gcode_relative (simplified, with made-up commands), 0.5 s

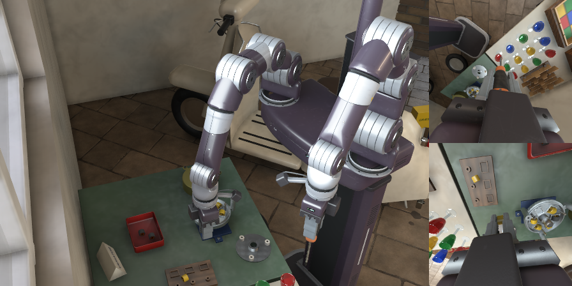R 458 -12 131, 0 1 -100, -24 -97 -1, 14. L 336 269 336, 0 0 -100, 91 42 0, 30. Base. Camera 979 790 1246, -44 -64 -63, -83 56 0

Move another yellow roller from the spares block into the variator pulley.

T1 G91 G1 X-51.1 Y-91.3 Z-6.7 A0.2 B-0.1 C24.7 S10.3
T2 G91 G1 X0.0 Y-0.4 Z0.1 A0.0 B0.0 C0.0 S20.4
